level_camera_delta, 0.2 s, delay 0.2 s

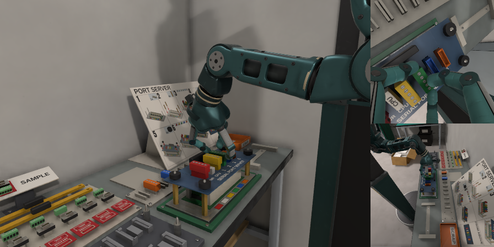R 86 204 603, 30 87 40, 95 -25 -16, 30, tips 0 -33 151, 0 0 139, -31 18 151. Base. Camera 320, -1 22 98, 100 3 0

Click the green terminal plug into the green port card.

R499481500500500500528t500493500i524514511m494504500 B500500500
